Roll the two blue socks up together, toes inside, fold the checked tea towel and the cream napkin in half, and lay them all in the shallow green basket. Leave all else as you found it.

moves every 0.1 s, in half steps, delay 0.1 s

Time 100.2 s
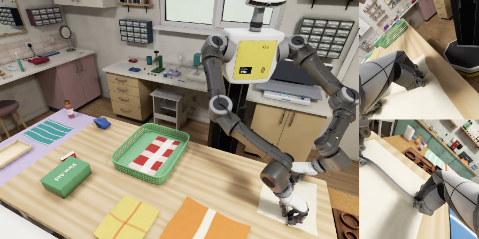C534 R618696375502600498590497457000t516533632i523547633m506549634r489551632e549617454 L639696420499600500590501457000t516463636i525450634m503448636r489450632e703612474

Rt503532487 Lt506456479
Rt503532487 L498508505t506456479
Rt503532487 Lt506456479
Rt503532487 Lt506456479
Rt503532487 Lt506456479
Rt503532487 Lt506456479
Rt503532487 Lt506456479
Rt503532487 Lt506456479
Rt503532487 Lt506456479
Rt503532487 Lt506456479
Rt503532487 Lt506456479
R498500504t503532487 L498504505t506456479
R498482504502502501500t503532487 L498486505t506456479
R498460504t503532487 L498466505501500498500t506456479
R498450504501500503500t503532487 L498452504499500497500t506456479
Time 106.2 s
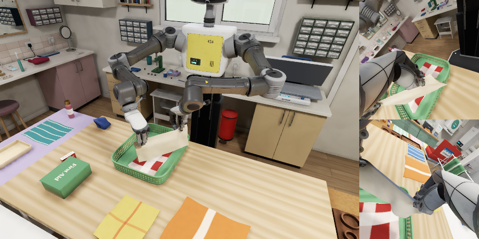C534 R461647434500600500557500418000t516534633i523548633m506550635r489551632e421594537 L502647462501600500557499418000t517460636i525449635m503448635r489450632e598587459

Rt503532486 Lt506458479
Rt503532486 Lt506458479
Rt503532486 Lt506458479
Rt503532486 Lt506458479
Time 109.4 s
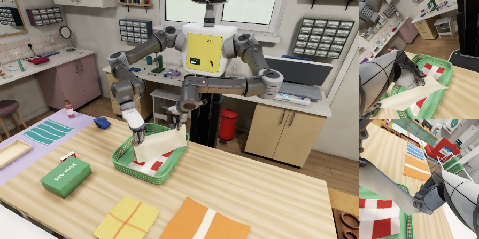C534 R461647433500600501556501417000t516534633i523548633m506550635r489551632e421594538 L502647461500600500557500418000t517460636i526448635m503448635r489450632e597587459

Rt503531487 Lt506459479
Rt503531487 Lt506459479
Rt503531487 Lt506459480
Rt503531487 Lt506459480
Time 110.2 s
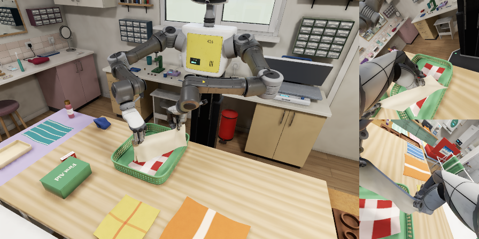C534 R461647433500600501556501417000t516535633i523548633m506550635r489551632e421594538 L502647461500600500557500418000t517460636i526448635m503448635r489450631e597587459

Rt503531487 Lt506459480
Rt503531487 Lt506459480
Rt503531487 Lt506459479
Rt503531487 Lt506459479
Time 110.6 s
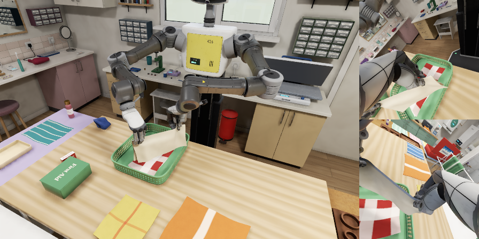C534 R461647433500600501556501417000t516535633i523548633m506550635r489551632e421594538 L502647461500600500557500418000t517460636i526448635m503448635r489450631e597587459

Rt503531487 Lt506459480
Rt503531487 Lt506459480
Rt503531487 Lt506459480
Rt503531487 Lt506459480
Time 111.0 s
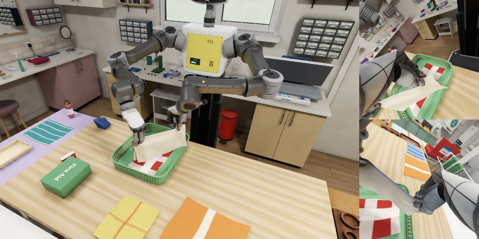C534 R461647433500600501556501417000t516535633i523548634m506550635r489551632e421594538 L502647461500600500557500418000t517460636i526448635m503448635r489450631e597587459

Rt503531487 Lt506459480
Rt503531487 Lt506459480
Rt503531487 Lt506459479
Rt503531487 Lt506459480
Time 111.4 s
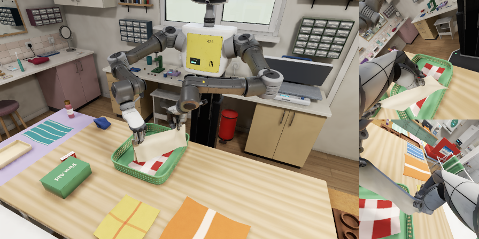C534 R461647433500600501556501417000t516535633i523548634m506550635r489551632e421594538 L502647461500600500557500418000t517460636i526448635m503448635r489450631e597587459

Rt503531487 Lt506459480
Rt503531487 Lt506459480
Rt503531487 Lt506459480
Rt503531487 Lt506459480
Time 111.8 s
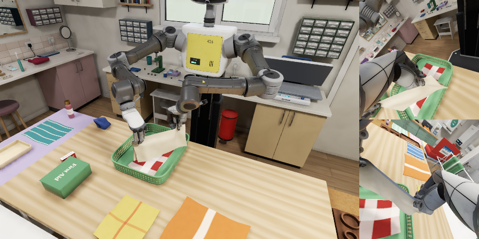C534 R461647433500600501556501417000t516535633i523548634m506550635r489551632e421594538 L502647461500600500557500418000t517460636i526448635m503448635r489450631e597587459

Rt503531487 Lt506459480
Rt503531487 Lt506459480
Rt503531487 Lt506459480
Rt503531487 Lt506459480
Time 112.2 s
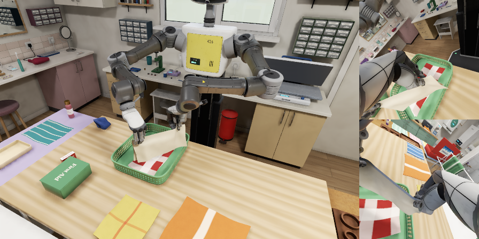C534 R461647433500600501556501417000t516535633i523548634m506550635r489551632e421594538 L502647461500600500557500418000t517460636i526448635m503448635r489450631e597587459

Rt503531487 Lt506459480
Rt503531487 Lt506459480
Rt503531487 Lt506459480
Rt503531487 Lt506459480
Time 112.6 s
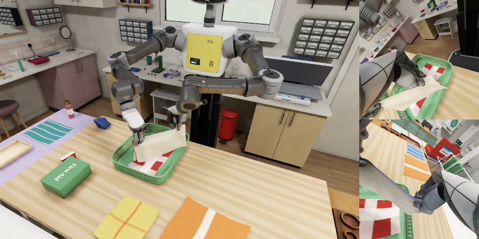C534 R461647433500600501556501417000t516535633i523548634m506550635r489551632e421594538 L502647461500600500557500418000t517460636i526448635m503448635r489450631e597587459

Rt503531487 Lt506459480
Rt503531487 Lt506459480
Rt503531487 Lt506459480
Rt503531487 Lt506459480
Rt503531487 Lt506459480
Rt503531487 Lt506459480
R508498501500496500500t503531487 L504498506500496500500t506459480
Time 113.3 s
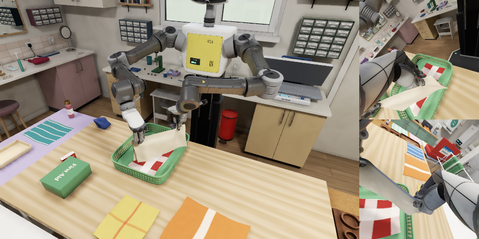C534 R461647433500600501556501417000t516535633i523548634m506550635r489551632e421594538 L502647461500600500557500418000t517460636i526448635m503448635r489450631e597587459

R531498499500484500500t503531487 L512498517500484500500t506459480
R552498497500474500500t503531487 L519500526500474500500t506459480
R565498497500468500500t503531487 L525500531500468500500t506459480
R571498495500464500500t503531487 L526500534499464502500t506459479
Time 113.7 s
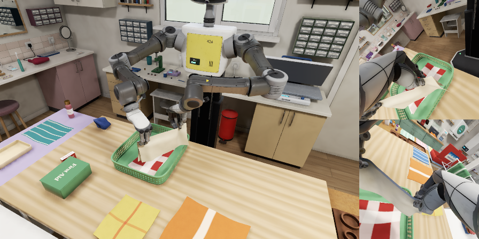C534 R468647433500600501567501426000t516535633i523548634m506550635r489551632e424594535 L504647465501600500567499426000t517460636i526448635m503449635r489450631e602587459

R573498494500462500500t503531487 L526500536499462502500t506459479
R571502495498464499500t503531487 L523504537500464500500t505459479
R568512496498464499500t503531487 L521514536502464501500t505460479
R555530499500468500500t503531487 L516530533501468503500t505460479e533520510
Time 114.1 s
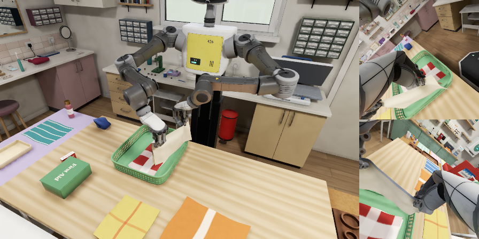C534 R484648431500600500585500447000t516535633i523548634m506550635r489551632e433594526 L509648472501600500585499447000t517459635i526447635m503449635r489450631e614586460

R530556501500480500500t503531487 L506556525501480503500t505460479e513536510
R502574505t503531487 L495576520500492500500t505460479
R480580511t503531487 L481580518t505460480
R464574517t503531487 L466574522t505460480
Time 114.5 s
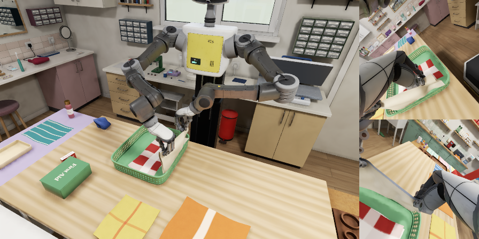C534 R490661431500600501591500458000t516535633i523548634m506550635r489551632e442600522 L510661476500600500591500458000t517459635i526447635m503448635r489450631e618593462

R449560525t503531487e488526517 L453562527t505460480
R438548531499500502500t503531487 L444550532t505460480
R435544532t503531487 L440546535t505460480
R433546531t503531487 L440546536t505460480
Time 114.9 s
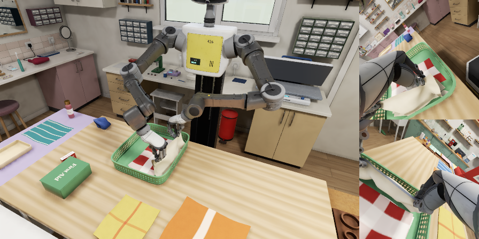C534 R479674436500600500591500459000t516535633i523548634m506550635r489551632e439606527 L499674481501600500591499458000t517459635i526447635m503449635r489450631e608604464

R434546529t503531487 L439546534499498502500t505460480
R434544529t503531487 L439546534t505460480
R436544530t503531487i495483491 L440546535t505460480
R440540530t503531487 L444542532t505460480
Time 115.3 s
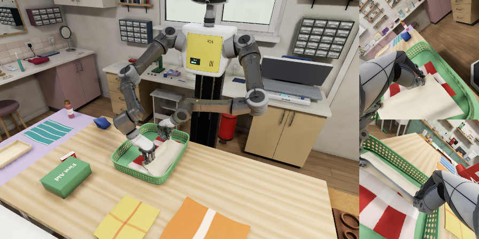C534 R465684442500600500591500459000t516535633i524548634m506551635r489551632e434611533 L486684487501600500591500458000t517459635i526447635m503448635r489450631e594614467

R449534525t503531487 L452536529t505460480
R460526519t503530488i495485492m500490494r500501500 L463526523t505462481i493520490m502511494
R477510512t502521494i498494497m500498497r500506500 L480512515t503474489i496510495m503503497r500495500
R487498505t500507499i500510501m501510499r500511500 L491502509t500495496i499495499m501490499r500487500
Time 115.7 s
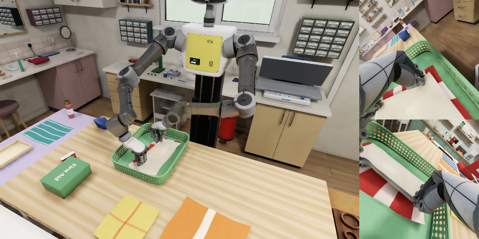C534 R455691447500600500591500458000t516536633i525549634m503552635r489552631e432615537 L475691491500600500591500458000t517459635i526447635m508447636r489448631e582620472

R491494505t500498501i501516502m503516500r500513500e501490494 L497496507t499507499i499491499m499484501
R493492506i501517501m502514500r500508499 L497492507t498510500i500486500m499487500r500492499
R495490506t499494502i500513501r500507500 L495490506t498512501i500487500m500491500r500493500
R495486506t500499501i499503500m500501500r500503500 L496488505t500502500i500496500m500501499r500497500
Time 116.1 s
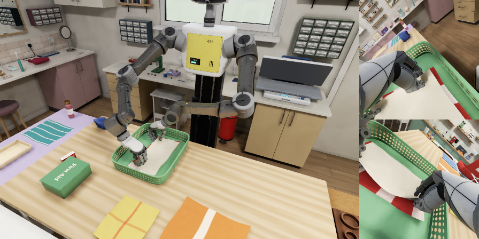C534 R453690447500600500591500458017t516534634i526567636m507568635r489565631e430613538 L474690493500600500591500459018t516467634i525432635m506432636r489436631e581621472

R495476506t500498500i499502500m500501500r500505500 L496478505t500501500i500499500m501500500r500495501
R495464506t499495500i500504500m500505500r500507500 L494466504t500503500i500497501m500497500r500494500
R493450506t499491500i500509500m500509500r500510500 L493450506t499508500i500492501m500492500r500491500
R493442506 L495440506t499508500i500492500m500492500r500492500e490464482
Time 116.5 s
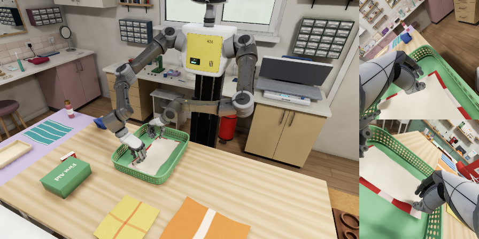C534 R452685448500600500591500458024t515531634i525571636m507571635r489571631e427612540 L473685493500600500591500459022t515469634i525430636m507430635r489429631e581619472

R491440509 L498440505
R487446514t500500499i500499500m500499500r500499500 L501444503t500499500i500501500m500501500r500501500
R479454521t500498500i500502500m500502500r500502500 L510452498t500502500i500499500m500498500r500498500
R470462528500502500500t499494500i500505500m500505500r500506500 L520460496500498500500
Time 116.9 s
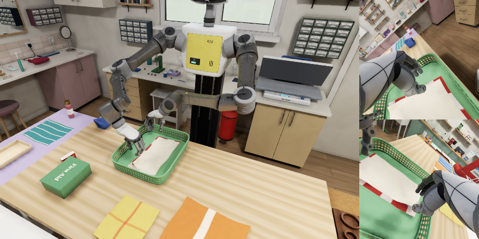C534 R448672450499600500591500458034t515526634i525576636m506576635r489576631e420605544 L473672493500600500591500459033t515474634i525425636m507425635r489424631e581611467

R460474539501504498500t498491500i500509500m500509500r500510500e468484532 L532468493
R452484548t498489500i500511500m500511500r500511500 L543478489500498500500i500499500
R446492557501502498500t498489500i500511500m500511500r500511500 L552486486501496498500
R440496561500504500500t498489500i500511500m500511500r500511500 L558490484501496498500
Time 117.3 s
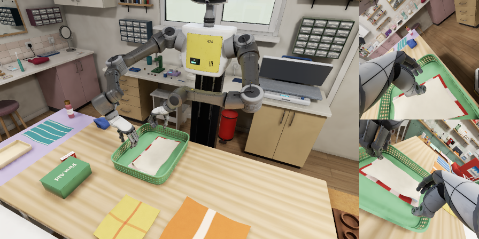C534 R437668460500600500590500456058t513514634i525588636m507588635r489589631e411603555 L481666491500600500592500461037t514476634i525423635m507422635r489422631e590608465

R437498562500506500500t498489500i500511500m500511500r500510500 L558490484500496500500
R437498562t498489500i500511500m500511500r500510500 L558490483500496500500
R440498561501504498500t498489500i500511500m500511500r500511500e477490547 L557490482502496501500
R440500561501504498500t498490499i500510499m500510500r500510500e479486547 L558492483503496499500
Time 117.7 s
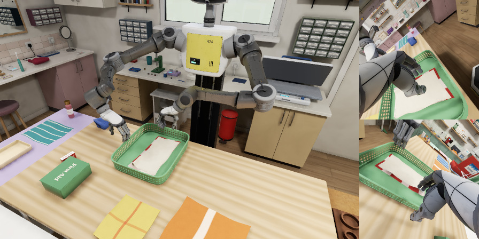C534 R423668473501600499588499453086t510500634i525603636m507602635r489603631e404601568 L493664487499600500593501464037t514476634i525423635m507422635r489422631e603606464

R440498561500504500500 L558492484501496498500
R440498561500504500500 L558490484498496499500
R438498560500504500500 L558490483500496500500
R438498560501504498500 L558490483501496498500
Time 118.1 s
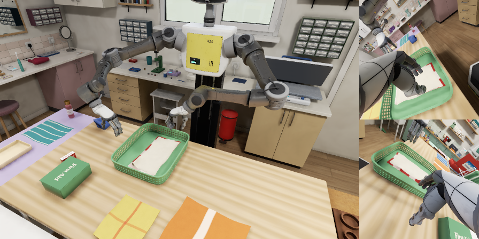C534 R409668486501600499587499450099t509494633i525609635m507608635r489609631e399598580 L505663483499600500594500467037t514476634i525423635m507422635r489422631e616603465

R440498561501504498500 L556490484501496498500
R440498561502504501500 L557492482500496500500
R438498560502504501500e491486529 L558492483500496500500
R440498561500504500500e491484529 L559490485501496498500
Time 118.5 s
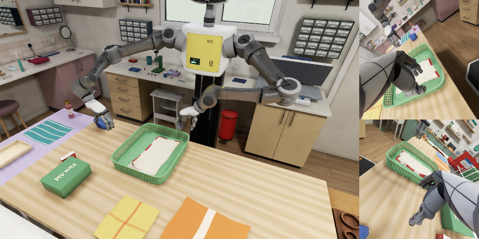C534 R397668498501600499585498448099t509494633i525609635m507609635r489609631e398597588 L516661479499600500595500469037t514476634i525423635m507422635r489422631e625600466

R440498561500504500500 L558490484501496498500
R437498562500504500500 L556490484500496500500
R438498560500504500500 L557492482500494500500
R440498561500504500500 L558492483
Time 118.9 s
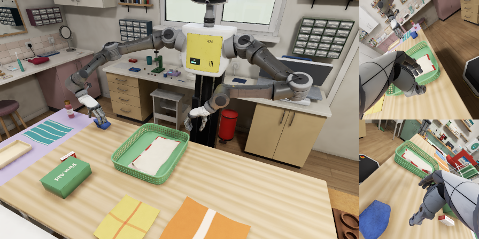C534 R382668511502600498584497446099t509494633i525609635m507609635r489609631e396594596 L528659476500600500596500473037t514476634i525423635m507422635r489422631e637594469

R441498559502504501500 L558490484500496500500
R444498556502504501500 L553490485500496500500
R454498547500504500500 L545492488501496498500
R466498535e500494496 L533496491e519476506
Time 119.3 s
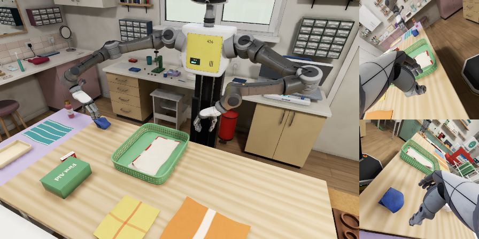C534 R369668523502600498582497443099t509494633i525609635m507609635r489609631e395593601 L540657472499600499597500476037t514476634i525423635m507422635r489422631e648588473

R483498519502502501500 L518498495
hold
hold
hold
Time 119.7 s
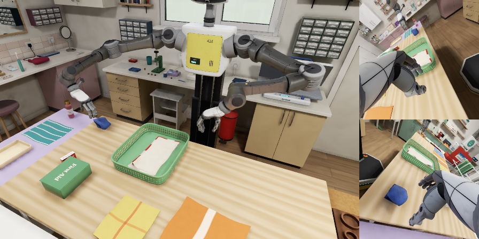C534 R366668526502600499581497442099t509494633i525609635m507609635r489609631e395592601 L542657471500600500597500476037t514476634i525423635m507422635r489422631e651585475

L504498502
hold
R505496502
hold
hold
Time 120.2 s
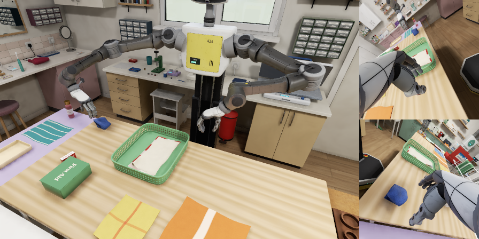C534 R366668526502600499581498442099t509494633i525609635m507609635r489609631e395591602 L543657471500600500597500476037t514476634i525423635m507422635r489422631e651585475

R524516511t500501500i500499500m500499500r500499500
R545536522
R557548530
R558552531
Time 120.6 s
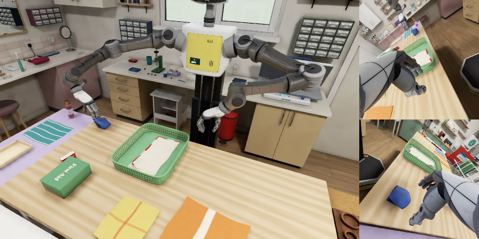C534 R372674529502600499581498442097t509495633i525608635m507608635r489608631e396593608 L543657471500600500597500476037t514476634i525423635m507422635r489422631e651585475

R548554524
R534556517
R518554508
R507550503
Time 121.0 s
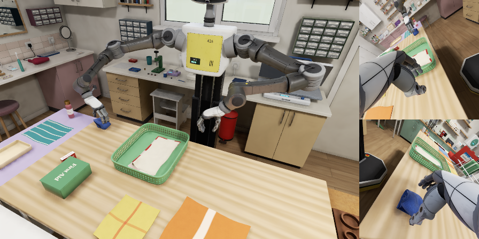C534 R381686534502600499581498442097t510495633i525608635m507608635r489608631e397598612 L543657471500600500597500476037t514476634i525423635m507422635r489422631e651585475

R504544502
R503534503e503522479
R503518503
R502504501
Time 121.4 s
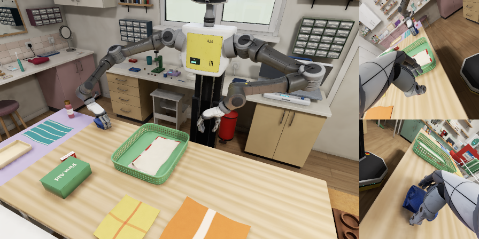C534 R381696534502600499581497442097t510495633i525608635m507608635r489608631e398603609 L542657471500600500597500476037t514476634i525423635m507422635r489422631e651585475

hold
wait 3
R502496501
R500496500
hold
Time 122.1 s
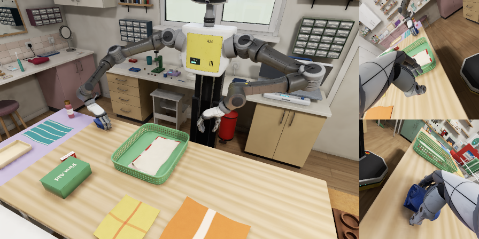C534 R381696534502600499581498442097t510495633i525608635m507608635r489608631e398603609 L543657471500600500597500476037t514476634i525423635m507422635r489422631e651585475

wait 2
Rt501504500i500495500m500497500r500496500
Rt501508500i500491500m500493500r500493500
Rt502510500i500489500m500490500r500490500
Rt502511500i500490500m500489500r500490500
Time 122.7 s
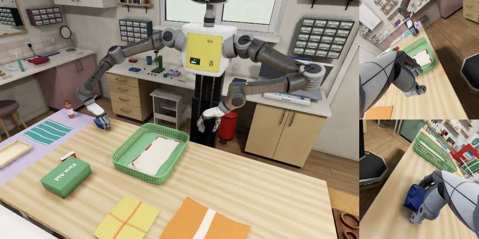C534 R381696534502600499581498442085t510501634i525601635m507603635r489603631e398603609 L543657471500600500597500476037t514476634i525423635m507422635r489422631e651585475

Rt502511500i500490500m500489500r500489500
Rt502511500i500489500m500489500r500489500
Rt502511500i500489500m500489500r500489500
Rt502511501i500489501m500489500r500489500
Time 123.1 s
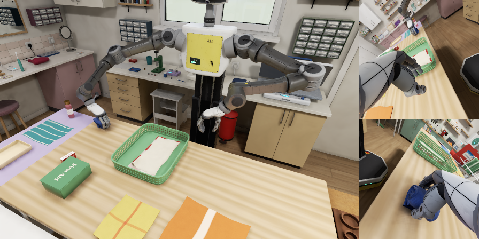C534 R381696534502600499581498442055t513515634i525586635m506587635r489587631e398603609 L543657471500600500597500476037t514476634i525423635m507422635r489422631e651585475

Rt501509501i500489501m500489500r500489500
Rt501509500i500489500m500489500r500489500
Rt502509500i500494500m500489500r500493500
Rt501504500i500494500m500495500r500495500
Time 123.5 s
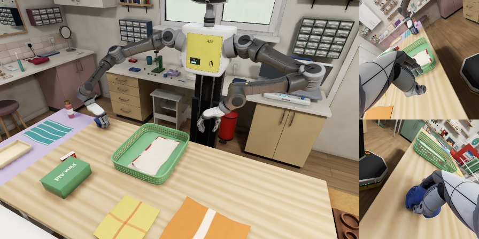C534 R381696534502600499581498442034t514525634i525574636m506575636r489575631e398603609 L543657471500600500597500476037t514476634i525423635m507422635r489422631e651585475

Rt501503500i500496500m500496500r500496500
Rt500501500i500498500m500499500r500496500
Rt501513497i499492498m500495499r500494500
Rt502524492i499486495m500492497r500493500
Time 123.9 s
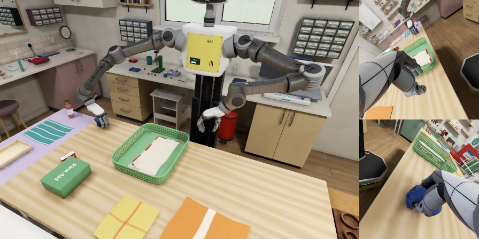C534 R381696534502600499581498442024t515530634i525569636m506570636r489569631e398603609 L543657471500600500597500476037t514476634i525423635m507422635r489422631e651585475

Rt502523492m500492497
Rt500511497i499494498m500495499r500496500
R504484502t499504500i499498500m500498500
R504456502t499501500i500499500m500499500
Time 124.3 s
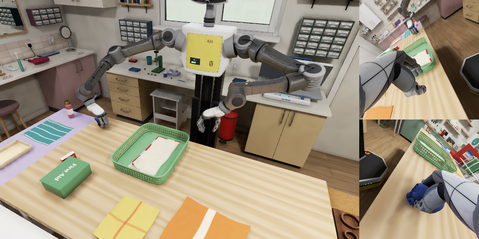C534 R381695534502600499581498442010t517539632i524564634m507566635r489563632e398602610 L543657471500600500597500476037t514476634i525423635m507422635r489422631e651585475

R502434501t499500500i500498500m500498500r500498500
R504424502t499500500i500499500r500498500
R502422501t499499500m500499500
R502426501
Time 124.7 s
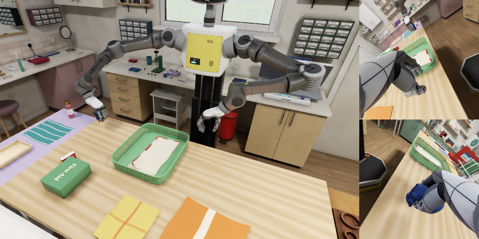C534 R381682534502600499581498442013t516536633i524564635m507565635r489562632e397595613 L543657471500600500597500476037t514476634i525423635m507422635r489422631e651585475

R502434501t500499500i500500501r500499500e493460506
R502446501
R502464501t500499500
hold
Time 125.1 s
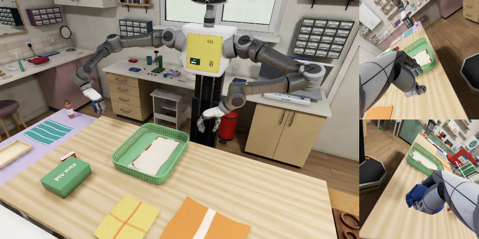C534 R381669534502600499581498442015t516534633i524565636m507565635r489561632e395586616 L543657471500600500597500476037t514476634i525423635m507422635r489422631e651585475

R502494501
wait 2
R504498502
hold
R515498491498506499500
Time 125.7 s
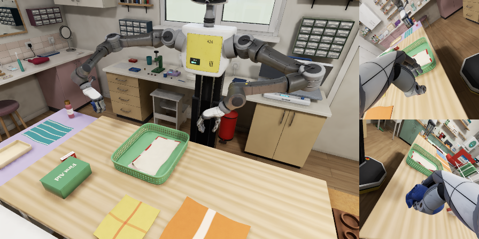C534 R381668534502600499581498442016t516533633i524565636m507565635r489561632e395585617 L543657471500600500597500476037t514476634i525423635m507422635r489422631e651585475

R536498474498518499500
R553498460500528500500
R563496452500534500500
R568496447499536502500
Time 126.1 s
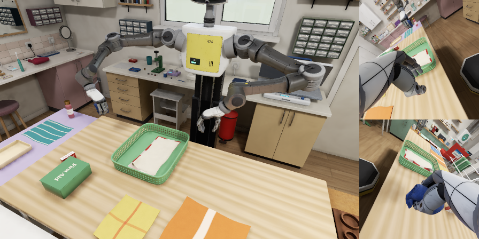C534 R389668527502600499571497430016t516533633i524565636m507565635r489561632e395584618 L543657471500600500597499476037t514476634i525423635m507422635r489422631e651585475

R568496447499538502500
R567498449497538501500e498494486
R567498449497536501500e497500481
R568496447498536499500t500500501
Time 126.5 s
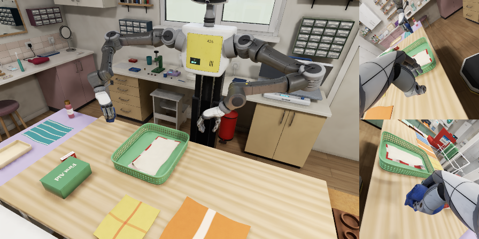C534 R402668516501600499549499413016t516533633i524565636m507565635r489561632e395582617 L543657471500600500597500476037t514476634i525423635m507422635r489422631e651585475

R570496446498536499500
R570498446497536501500
R570498448497536501500t500501500r500499500
R568498447496538500500t500502500
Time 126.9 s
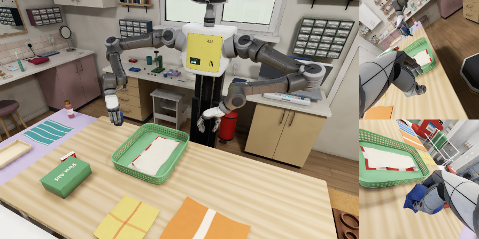C534 R419668502501600499521499402017t516532634i524565636m507565635r489560632e396594611 L543657471500600500597500476037t514476634i525423635m507422635r489422631e651585475

R568498447497538501500
R568498447499538502500r500499500
R566500446499538502500i500499499m500498500
R566498446497536503500
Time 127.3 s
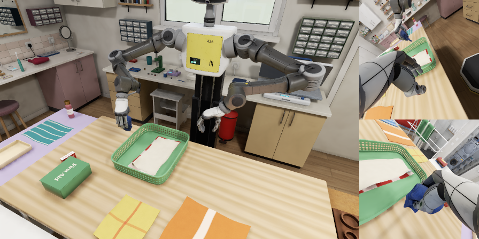C534 R431668492501600498496498400015t516534635i524565636m507565635r489560632e400609604 L543657471500600500597500476037t514476634i525423635m507422635r489422631e651585475

R568498447498536504500
R565506448499536502500
R562522449500534500500
R550540461499528502500
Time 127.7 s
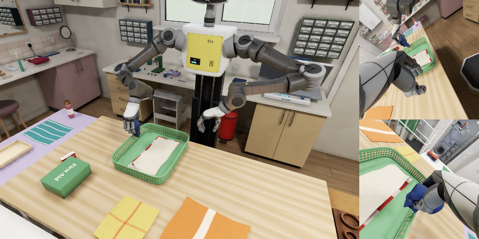C534 R446670479500600498467498406014t516534635i524564635m507564635r489559632e414630584 L543657471500600500597500476037t514476634i525423635m507422635r489422631e651585475

R533558475499518502500
R517568492499508502500e534534487
R504568500499504502500e522524499
R501564503
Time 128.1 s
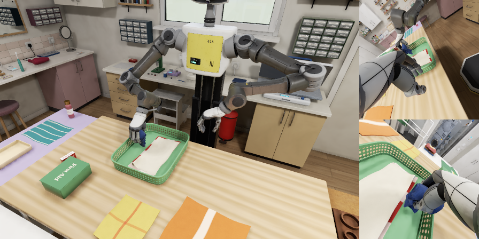C534 R451682476499600498459497409014t516534635i524564635m507564635r489559632e421637580 L543657471500600500597500476037t514476634i525423635m507422635r489422631e651585475

R501558503
R501540503
R498516504
hold
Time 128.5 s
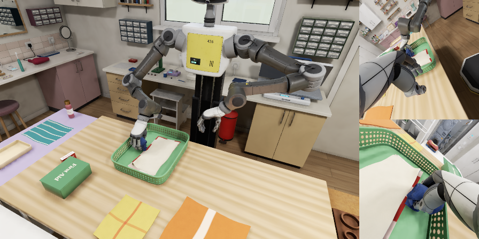C534 R451693476498600498458497409014t516534635i524564635m507564635r489559632e425641581 L543657471500600500597500476037t514476634i525423635m507422635r489422631e651585475

hold
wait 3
R499500502
hold
hold
